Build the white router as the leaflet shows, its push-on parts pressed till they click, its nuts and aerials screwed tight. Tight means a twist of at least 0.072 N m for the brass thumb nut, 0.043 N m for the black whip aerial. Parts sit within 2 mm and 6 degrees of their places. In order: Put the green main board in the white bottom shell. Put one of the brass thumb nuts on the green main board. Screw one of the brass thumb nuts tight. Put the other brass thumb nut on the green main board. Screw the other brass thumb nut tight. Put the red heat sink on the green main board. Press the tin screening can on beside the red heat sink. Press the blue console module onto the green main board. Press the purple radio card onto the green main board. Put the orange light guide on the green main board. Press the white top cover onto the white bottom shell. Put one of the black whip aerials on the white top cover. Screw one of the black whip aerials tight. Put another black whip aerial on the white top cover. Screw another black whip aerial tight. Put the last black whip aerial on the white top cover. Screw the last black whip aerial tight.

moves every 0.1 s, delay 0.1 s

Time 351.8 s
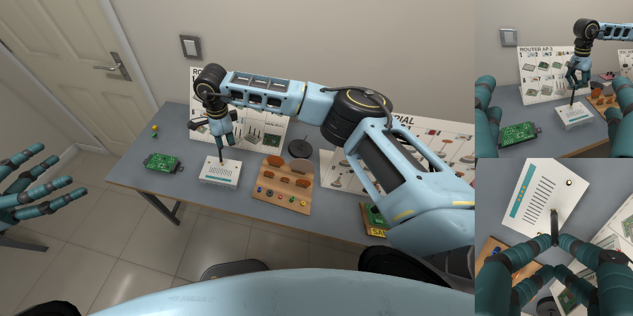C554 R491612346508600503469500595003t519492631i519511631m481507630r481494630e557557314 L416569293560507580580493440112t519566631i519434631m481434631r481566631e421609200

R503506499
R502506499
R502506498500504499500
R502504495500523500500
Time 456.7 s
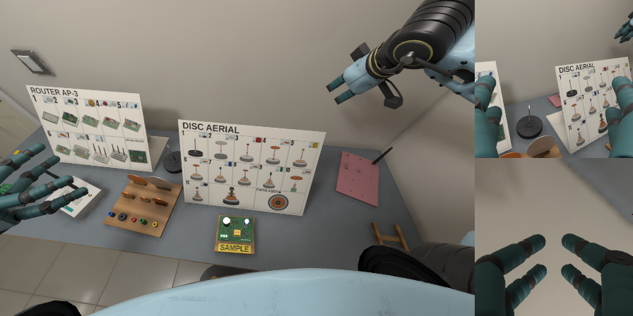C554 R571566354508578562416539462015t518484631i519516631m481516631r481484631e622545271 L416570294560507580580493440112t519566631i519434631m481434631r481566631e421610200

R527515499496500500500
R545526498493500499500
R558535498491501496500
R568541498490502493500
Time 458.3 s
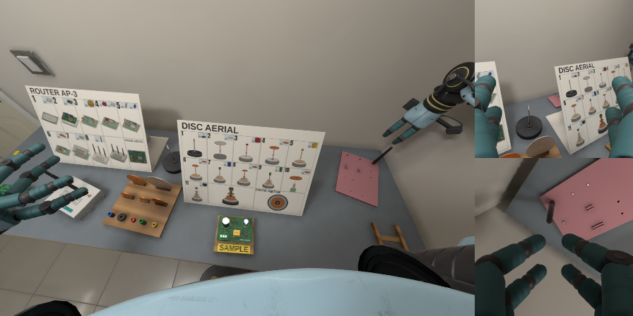C554 R640613353495600508417500445015t518484631i519516631m481516631r481484631e620551276 L416570294560507580580493440112t519566631i519434631m481434631r481566631e420609199

R502508499
hold
hold
hold
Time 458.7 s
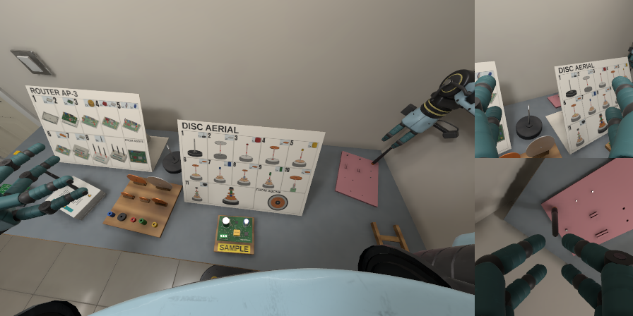C554 R641617353495600507417500445015t518484631i519516631m481516631r481484631e619552277 L416570294560507580580493440112t519566631i519434631m481434631r481566631e420610200

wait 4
R498498499
hold
hold
hold
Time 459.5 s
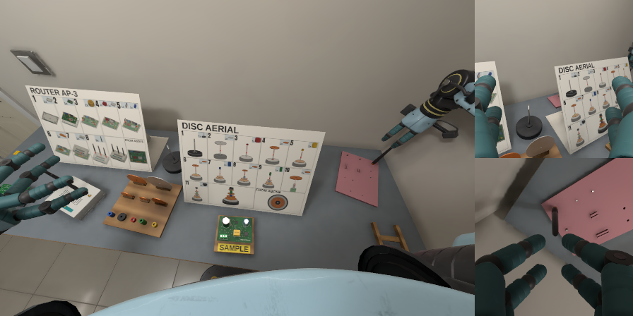C554 R641616353496600507417500445015t518484631i519516631m481516631r481484631e619552277 L416570294560507580580493440112t519566631i519434631m481434631r481566631e420610200

hold
R499506499
R498514500
R498518500
R498518500
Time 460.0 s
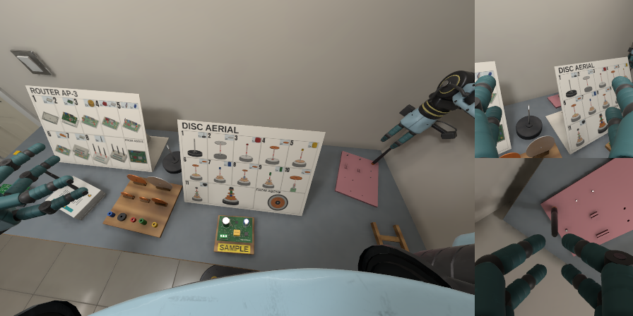C554 R640619353495600507417500445015t518484631i519516631m481516631r481484631e619553278 L416570294560507580580493440112t519566631i519434631m481434631r481566631e420610200

R499512499
Rt500504500i500495500m500496500r500505500
hold
Rt500504500i500494500m500496500r500505500
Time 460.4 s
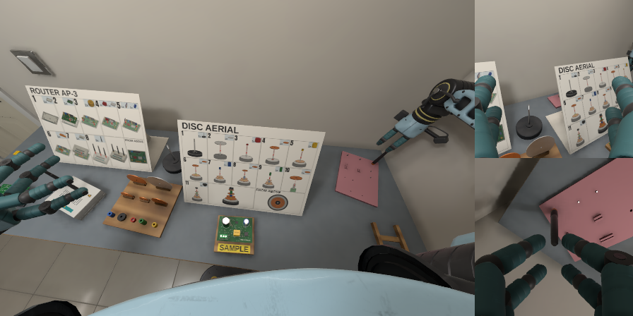C554 R640623353495600507417500445012t518486631i519514631m481514631r481486631e618553278 L416570294560507580580493440112t519566631i519434631m481434631r481566631e420610200

Rt500504500i500494500m500495500r500505500
Rt500504500i500494500r500505500
Rt501500500i500499500m500495500r500505500
Rt500499500m500495500r500505500
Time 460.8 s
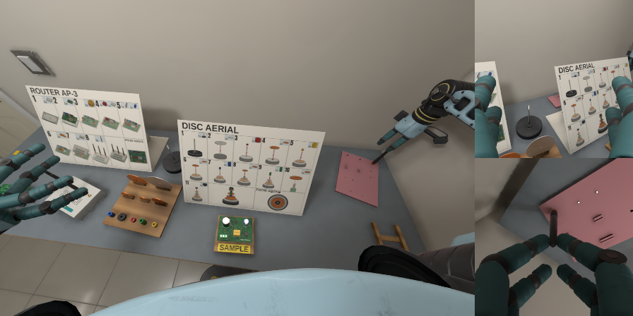C554 R640623353495600507417500445004t518489631i519510632m481510631r481492631e619553278 L416570294560507580580493440112t519566631i519434631m481434631r481566631e420610200

Rm500495500
Rt500504498i500493497m500497498r500504498
R499496499t500505498i500492497m500497497r500505497
R499493499
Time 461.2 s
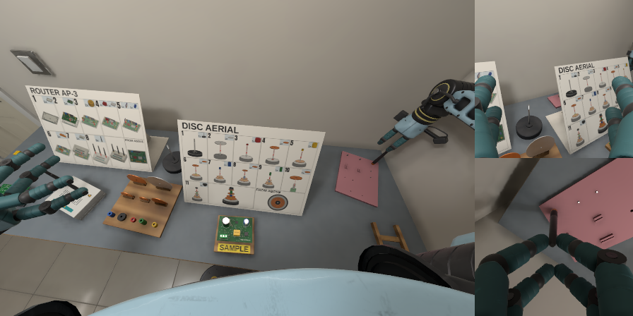C554 R640623353495600507417500445004t518489631i519509631m481507631r481494631e619553278 L416570294560507580580493440112t519566631i519434631m481434631r481566631e420610200

R499490499
R499488498m500496499
hold
R500494499
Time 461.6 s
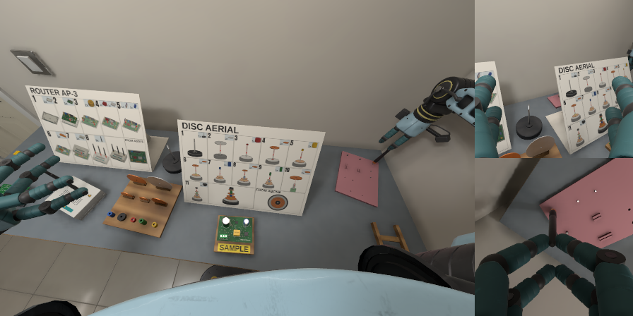C554 R640620353495600507417500445004t518489631i519509631m481508630r481495630e619553277 L416570294560507580580493440112t519566631i519434631m481434631r481566631e420610200

hold
hold
R499498499
hold
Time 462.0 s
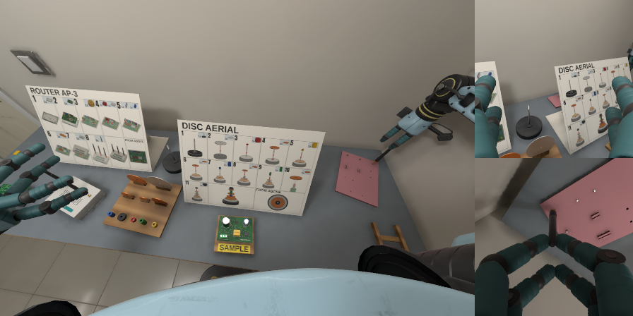C554 R640620353495600507417500445004t518489631i519509631m481508631r481495631e619553277 L416570294560507580580493440112t519566631i519434631m481434631r481566631e420610200

R498496498500499500500
R495487496500496500500
R489476492500490500500
R474470481499480500500
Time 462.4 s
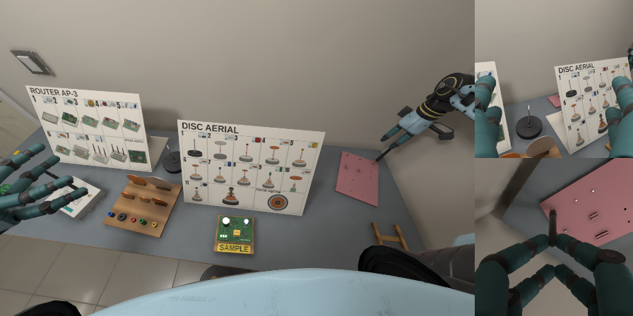C554 R639617352495600507419500442004t518489631i519509631m481507631r481495631e620552276 L416570294560507580580493440112t519566631i519434631m481434631r481566631e420610200

R457471468499468499500
R445478454498457499500
R442483445498448499500
R449485435498443500500
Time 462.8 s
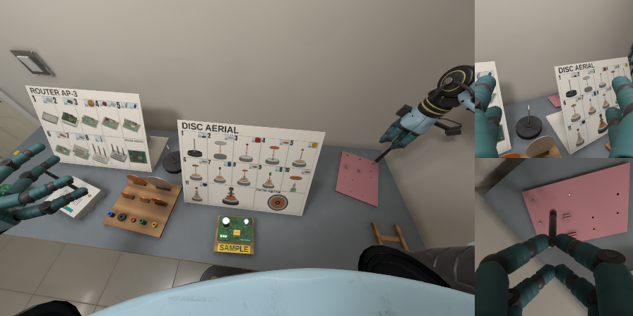C554 R625609342495600504447501415004t518489631i519509631m481507631r481495631e625551263 L416570294560507580580493440112t519566631i519434631m481434631r481566631e420610200

R461484427498440501500
R476482422498442502500e504509436
R489480421498446502500
R497480428498455503500
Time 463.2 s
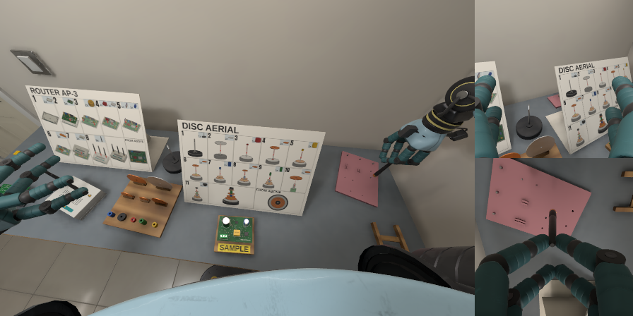C554 R616604319494600500505500400003t518489631i519509631m481507631r481494631e627553244 L416570294560507580580493440112t519566631i519434631m481434631r481566631e421610200

R502483438498465503500
R503486452498475502500
R503490465498484501500
R501494479498491501500
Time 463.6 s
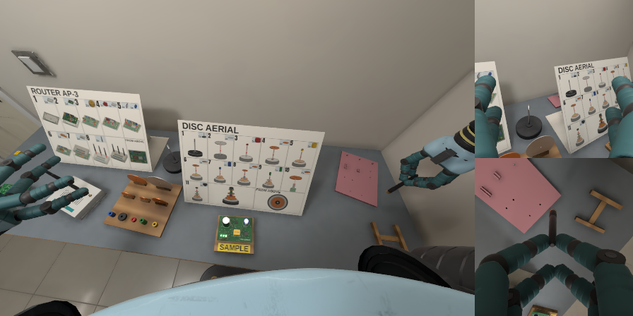C554 R617599303493600497536500407003t518489631i519509631m481507631r481494631e625555229 L416570294560507580580493440112t519566631i519434631m481434631r481566631e421610200

hold
hold
R500499498
hold
